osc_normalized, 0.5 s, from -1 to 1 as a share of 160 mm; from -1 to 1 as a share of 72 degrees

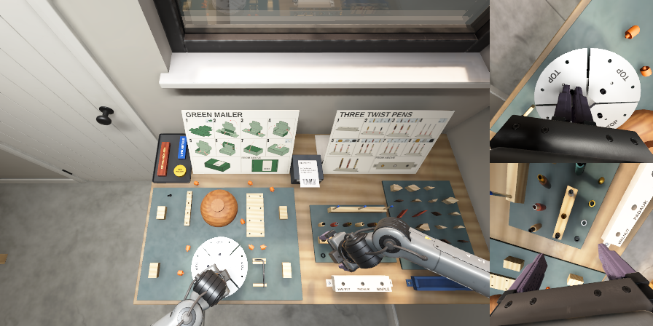R 219 -299 990, 0 0 -100, -86 -51 0, 94. L 127 91 936, 0 0 -100, 85 53 0, 9. Base. Head 0 69. Camera 216 0 1813, 36 0 -93, 0 -100 0

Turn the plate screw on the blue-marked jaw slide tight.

[0.000, 0.000, 0.000, 0.000, 0.000, 0.000, -1.00, 0.000, -0.001, 0.004, 0.000, -0.004, -0.831, 0.99, 0.000, 0.000, 0.000, 0.000, 0.000]
